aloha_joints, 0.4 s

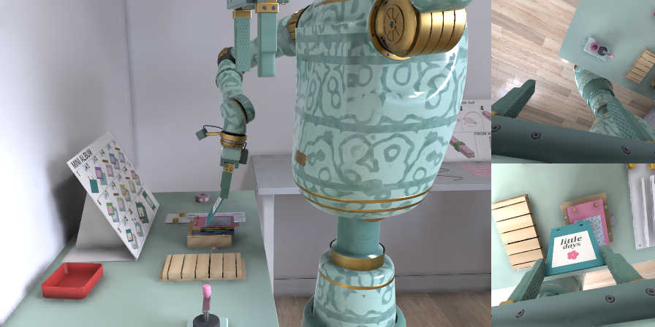R joints 65 62 -111 136 60 -86 -55, 265 -249 943, 18 -4 -98, -20 -98 0, 83. L joints -3 140 11 122 159 -80 53, 332 318 1292, 0 0 -100, 0 -100 0, 110. Torso joints 469. Base. Camera 495 935 1321, -23 -94 -25, -97 24 -1
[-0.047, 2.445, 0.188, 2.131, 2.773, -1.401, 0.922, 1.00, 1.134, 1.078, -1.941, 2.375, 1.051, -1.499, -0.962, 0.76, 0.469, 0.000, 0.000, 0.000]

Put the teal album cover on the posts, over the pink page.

[-0.047, 2.446, 0.188, 2.131, 2.773, -1.401, 0.923, 1.00, 0.892, 1.089, -2.028, 2.431, 0.488, -1.675, -0.668, 0.71, 0.469, 0.000, 0.000, 0.000]
